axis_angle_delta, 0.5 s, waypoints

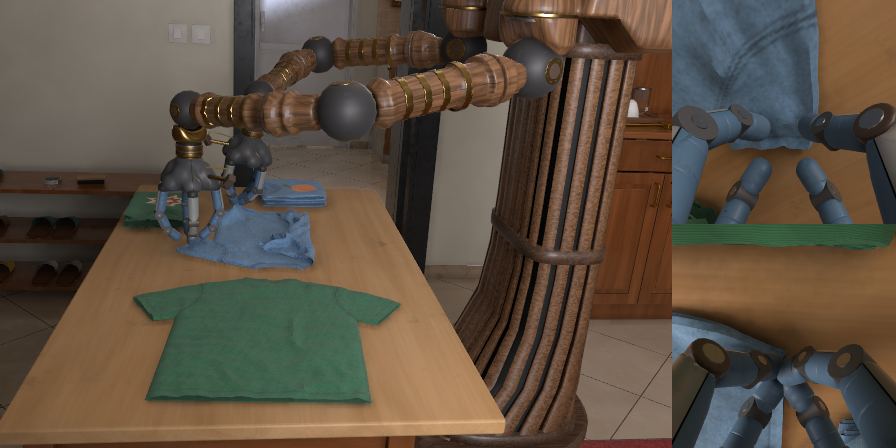R 695 -129 42, 19 -3 -98, -66 -74 -10, 4, tips 0 -14 175, 7 -2 171, 0 10 173, -11 1 173. L 799 133 42, 1 0 -100, -20 98 0, 40, tips 0 30 179, 29 0 178, 0 -29 179, -29 0 179. Base. Camera 661 1616 584, -13 -94 -33, -99 11 5

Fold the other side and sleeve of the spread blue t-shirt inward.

right position: 0.0 0.0 0.0; gripper: 0.0; thumb: 0.0 1.4 -0.9; index: -1.7 0.2 -1.2; middle: 0.0 -1.9 -1.4; ring: 2.0 -0.1 -1.3
left position: 0.0 0.7 -0.3; rotation: 0.11 0.99 0.00 0.6; gripper: 4.8; thumb: 0.0 0.3 0.0; index: 0.4 0.0 0.0; middle: 0.0 -0.4 0.0; ring: -0.4 0.0 0.0
base: 0.0 0.0 0.0
